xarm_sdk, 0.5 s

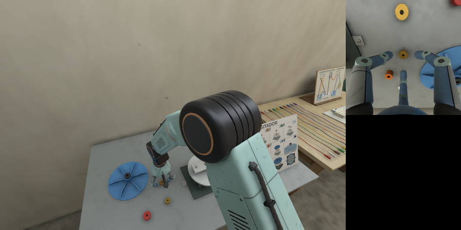R 409 215 45, 1 0 -100, 31 95 0, 55, tips 0 -35 147, 31 18 147, -31 18 147. Base. Camera 58 200 721, 79 -9 -61, -12 -99 0
arm.set_servo_cartesian([409.1, 215.5, 45.1, 179.8, 0.3, 161.9])
arm.set_gripper_position(331)
arm.move_thumb(0.0, -34.9, 146.7)
arm.move_index(31.5, 18.2, 146.7)
arm.move_middle(-30.9, 18.1, 147.0)
base.move(0.0, 0.0, 0.0)

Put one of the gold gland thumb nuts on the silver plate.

arm.set_servo_cartesian([409.1, 215.5, 45.2, 179.8, 0.3, 161.9])
arm.set_gripper_position(24)
arm.move_thumb(0.0, -8.5, 138.2)
arm.move_index(1.7, 1.0, 134.8)
arm.move_middle(-1.3, 0.3, 134.4)
